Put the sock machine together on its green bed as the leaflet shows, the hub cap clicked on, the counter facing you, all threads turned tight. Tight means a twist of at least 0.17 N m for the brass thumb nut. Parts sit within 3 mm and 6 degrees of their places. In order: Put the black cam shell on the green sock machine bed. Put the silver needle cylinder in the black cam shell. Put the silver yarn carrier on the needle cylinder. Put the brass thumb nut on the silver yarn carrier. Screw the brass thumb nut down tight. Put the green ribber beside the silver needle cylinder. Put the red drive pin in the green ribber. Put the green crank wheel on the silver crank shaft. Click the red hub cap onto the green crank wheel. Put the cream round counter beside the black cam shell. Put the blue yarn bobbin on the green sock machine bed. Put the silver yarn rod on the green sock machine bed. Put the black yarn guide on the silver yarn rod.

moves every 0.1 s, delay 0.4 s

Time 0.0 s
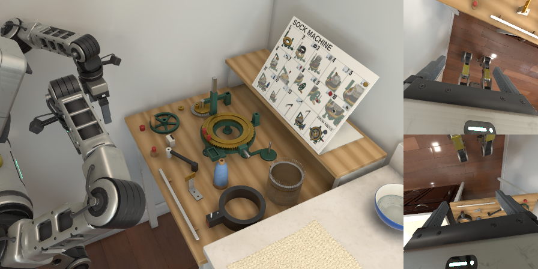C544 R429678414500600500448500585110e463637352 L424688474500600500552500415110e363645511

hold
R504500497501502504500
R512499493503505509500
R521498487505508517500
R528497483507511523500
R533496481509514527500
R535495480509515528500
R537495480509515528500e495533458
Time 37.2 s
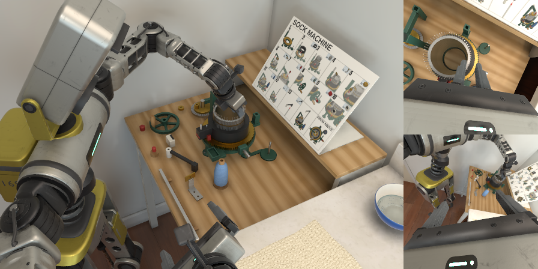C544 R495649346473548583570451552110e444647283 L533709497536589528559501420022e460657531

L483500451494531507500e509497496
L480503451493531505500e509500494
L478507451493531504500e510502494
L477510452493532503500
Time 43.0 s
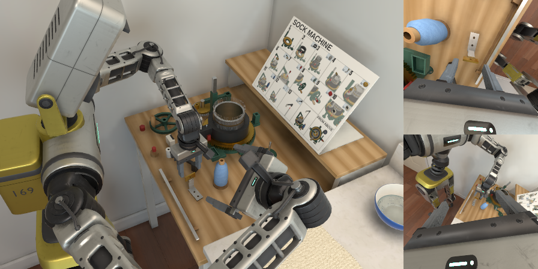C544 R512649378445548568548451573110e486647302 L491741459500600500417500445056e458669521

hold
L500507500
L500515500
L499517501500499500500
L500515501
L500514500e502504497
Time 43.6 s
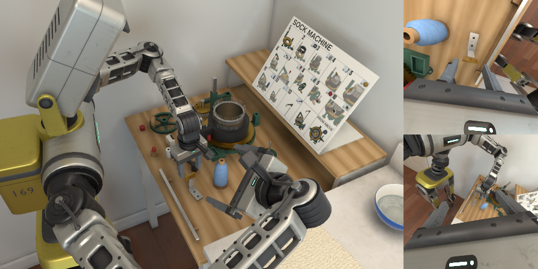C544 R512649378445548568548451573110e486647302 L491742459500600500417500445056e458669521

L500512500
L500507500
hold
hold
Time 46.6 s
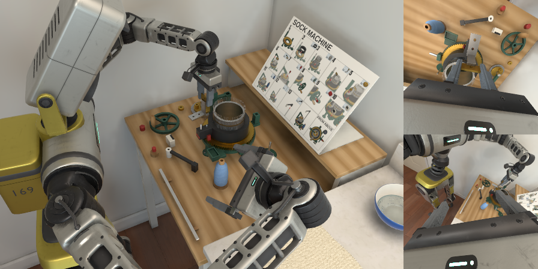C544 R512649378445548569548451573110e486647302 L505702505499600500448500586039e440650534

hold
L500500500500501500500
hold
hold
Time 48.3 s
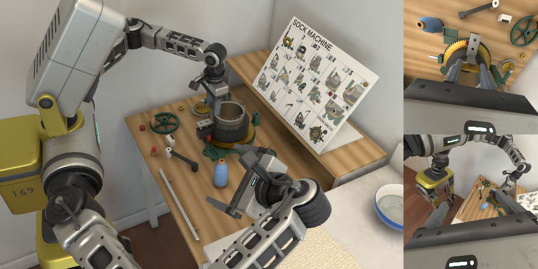C544 R512649378445548568548451573110e486647302 L512713504500600500457500590039e445654531

L500506500
L499511500
L499511500
L500507500
L500504500
hold
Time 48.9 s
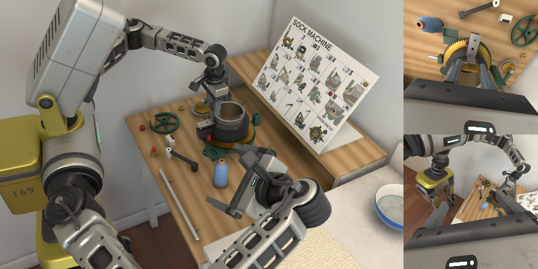C544 R512649378445548569548451573110e486647302 L512714504500600500457500590039e445654531

hold
L500502500500501500512
hold
hold
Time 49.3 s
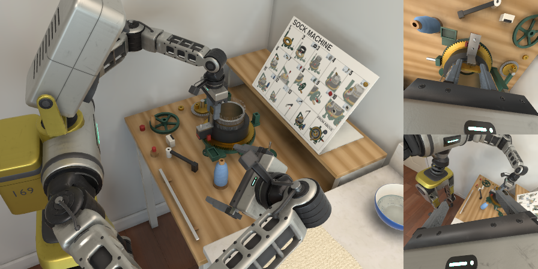C544 R512649378445548569548451573110e486647302 L512717504500600501457499590039e445656531

hold
hold
hold
L500489500
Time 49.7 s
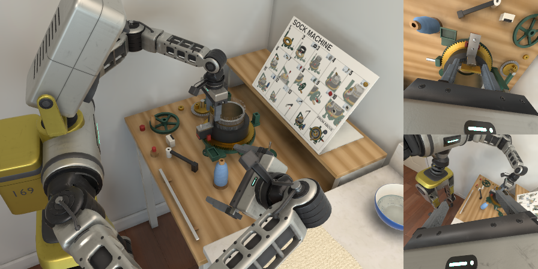C544 R512649378445548569548451573110e486647302 L512718504500600501458499591051e445656531

L500478501500499500500
L498473504500496500500e497486501
L496475508501491500500
L491479517503482501500
L487482526504473502488
L485487530505469502500
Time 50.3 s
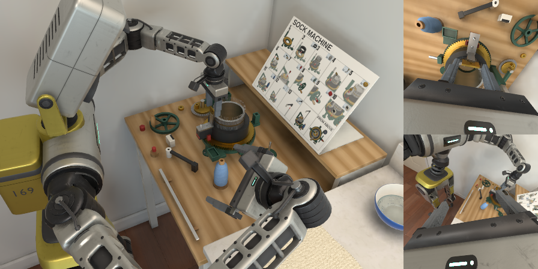C544 R512649378445548569548451573110e486647302 L512712504500600501457500590051e445654531

L485492531505468502500
L485499532505468503500
L485505534505468504500
L484510534505468504500e492501503
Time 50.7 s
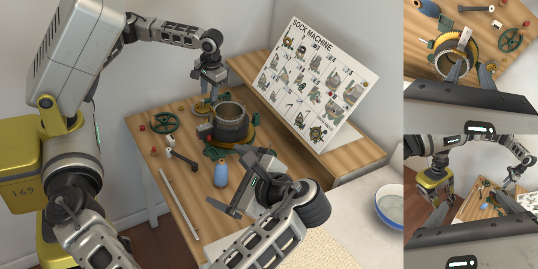C544 R512649378445548569548451573110e486647302 L507703513498600505431495572039e441650533

L484515534506468504500e495500502
L484520533507468504500
L484524533508468503500
L484529533508468502500
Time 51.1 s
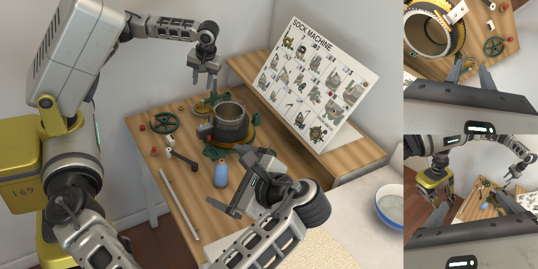C544 R512649378445548569548451573110e486647302 L501703528490599509405487530039e436650535

L484533532509469501500
L483538531509469500500
L484541529509469498500
L484544526508468497500
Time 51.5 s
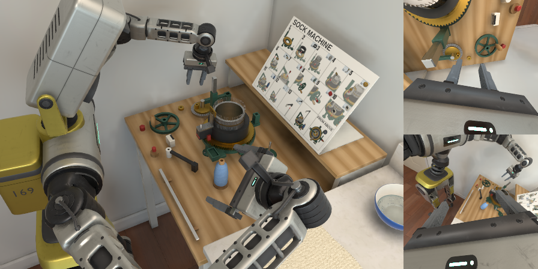C544 R512649378445548569548451573110e486647302 L494712542480597512404482480039e434652536

L484546523507469497500
L486546520506471496500e503515498
L489542517505473496500
L492532512504479497500
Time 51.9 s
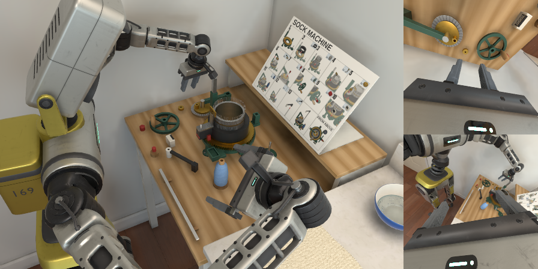C544 R512649378445548569548451573110e486647302 L487730556475596513424489435039e433658537

L494522507502487498500
L497511504501494498500
hold
hold
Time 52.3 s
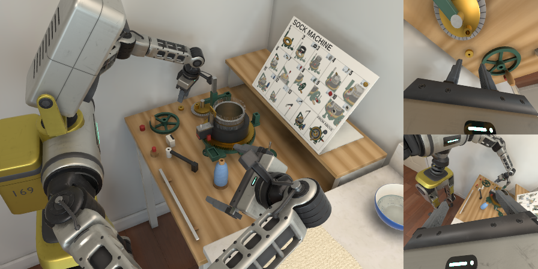C544 R512649378445548569548451573110e486647302 L482749564474596509459498409039e434666536

hold
hold
hold
L498507500
L497514500
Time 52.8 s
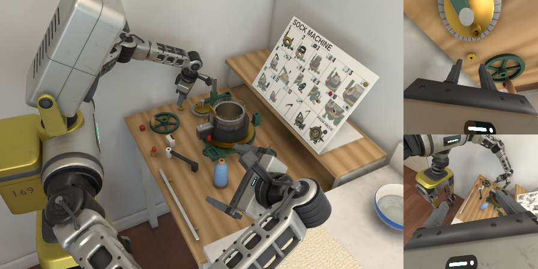C544 R512649378445548569548451573110e486647302 L481753566476597509466500406039e434669535

L497517500
L498515501
L498514501
L498512500
L499507500
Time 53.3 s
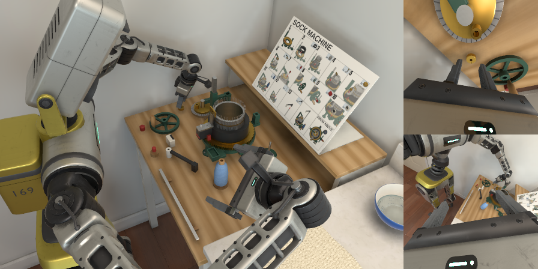C544 R512649378445548569548451573110e486647302 L480757566475597509466500406039e435670535

hold
hold
L500500500500500500461
hold
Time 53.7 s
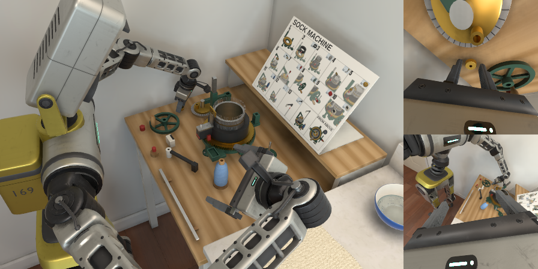C544 R512649378445548568548451573110e486647302 L479763566476597509466500406039e436674533

hold
hold
hold
hold
L500489500
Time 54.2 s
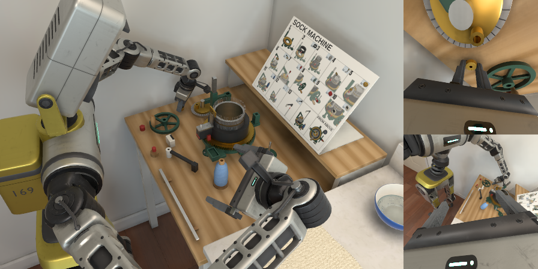C544 R512649378445548568548451573110e486647302 L479763566476597509466500406024e436674533

L501476498500502501500
L505464492499508502500
L509457485498514502500
L511452480497519503500e493476506
L512450476497522504500e496476504
L514451472496523503500e497479502
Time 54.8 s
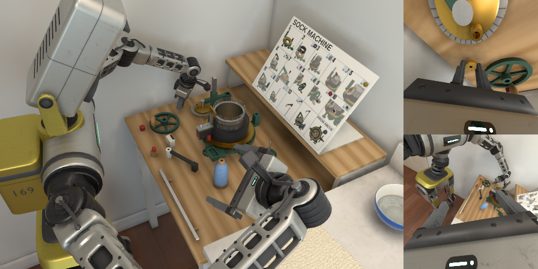C544 R512649378445548568548451573110e486647302 L479758566475596509465500406024e434671535

L514453468495525503500
L514456464495526502500
L514461459495527501500
L514466454494529500500
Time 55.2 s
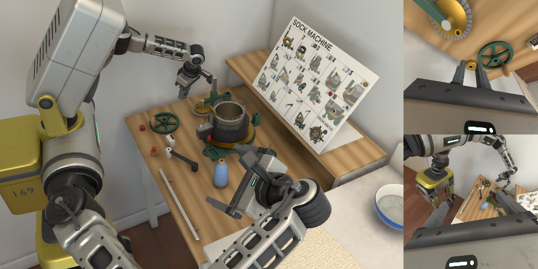C544 R512649378445548568548451573110e486647302 L484737557475596513441495419024e431661537

L514472450494530499500
L512481446494531498500e508491497
L511489444495531497500e510490496
L511500444499531495500
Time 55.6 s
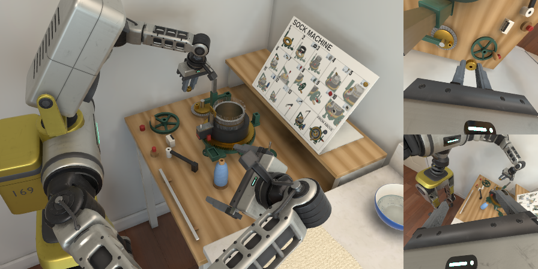C544 R512649378445548568548451573110e486647302 L489718542478596516415489449024e430654537

L512509446502529493500
L511516455504524493500
L509519466505517493500
L505519481503510496500
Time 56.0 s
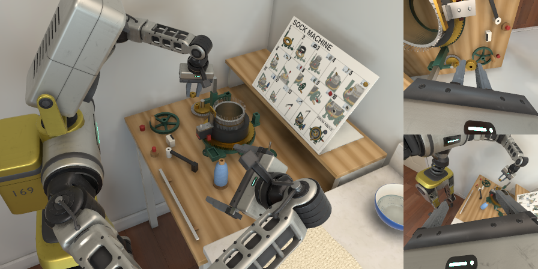C544 R512649378445548568548451573110e486647302 L494709518489598517401490494024e434650536

L502516493501504498500
L501510498
hold
hold
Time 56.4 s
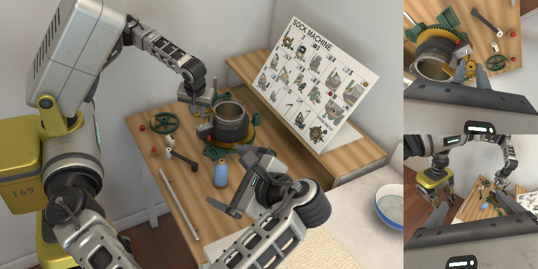C544 R512649378445548568548451573110e486647302 L498715498506597524405498530024e442652533

hold
hold
hold
hold
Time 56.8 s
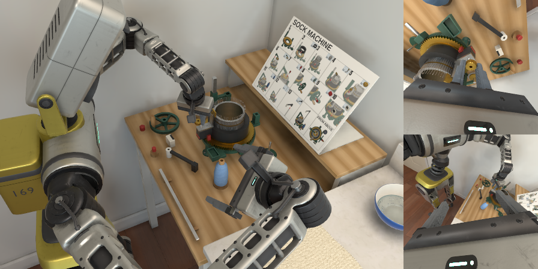C544 R512649378445548568548451573110e486647302 L499719496509597525406500534024e443654532

L502503504
L504506508
L504507508
L504506507
L503505504
L501504501
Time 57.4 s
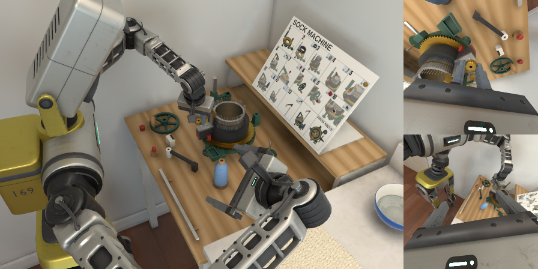C544 R512649378445548569548451573110e486647302 L500720497509597525406500534024e443654532

L500504500
L500504500
hold
L500501500
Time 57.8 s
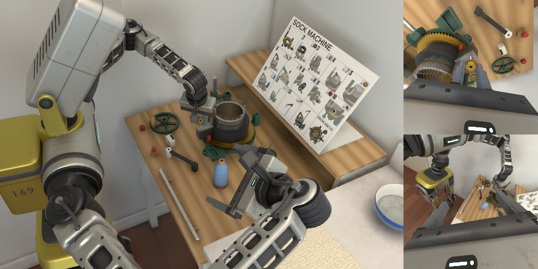C544 R512649378445548569548451573110e486647302 L501723500509597524406500534024e443655532

hold
hold
L500502500
L500504500
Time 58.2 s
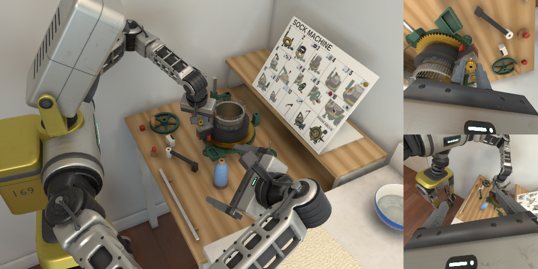C544 R512649378445548569548451573110e486647302 L501724500509597524406500534024e443656532

L500505500
L500505500
hold
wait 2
L499501500500500500510
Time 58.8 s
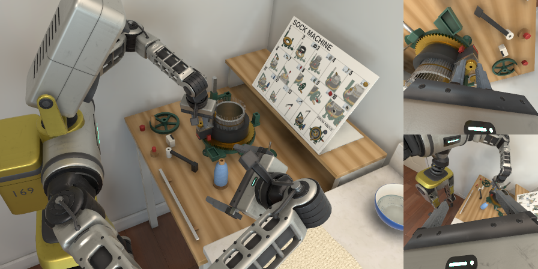C544 R512649378445548569548451573110e486647302 L501725500509597524406500534024e443657532

hold
hold
hold
L500500500498500501500
L500501499493500503500
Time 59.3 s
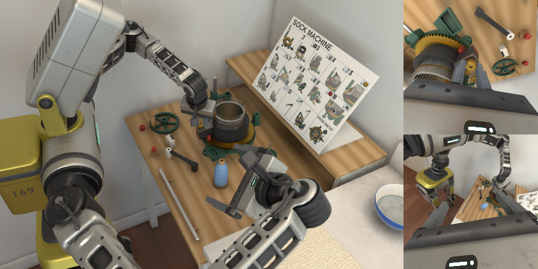C544 R512649378445548568548451573110e486647302 L501726500509597524406500534034e443657532

L500501499489500503500
L500501499488500503500
L500501499489500504500
L500501498490500504500
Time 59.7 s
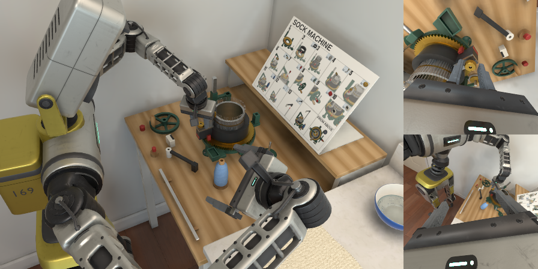C544 R512649378445548569548451573110e486647302 L501726500508597523406500534034e443657532

L500500499492488502500e498498501
L500500500496466500500
L500500500500451500500
L500500500501447500500
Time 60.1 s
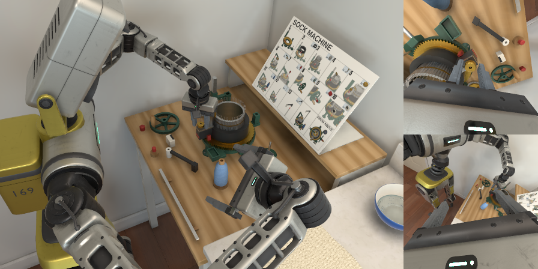C544 R512649378445548569548451573110e486647302 L501727499502600507406500534034e440658534

L500500500500447500500e501498500
L499500500500447500500
L500500500500446500500
L500500500500446500500
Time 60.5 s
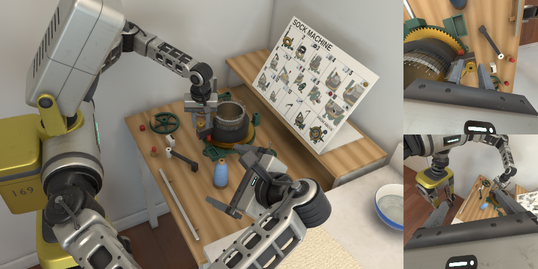C544 R512649378445548569548451573110e486647302 L501727499500600500400500491034e440658534

L500500500500447500500
L500500500500447500500e500499500
L500500500500446500500
L500500500500446500500
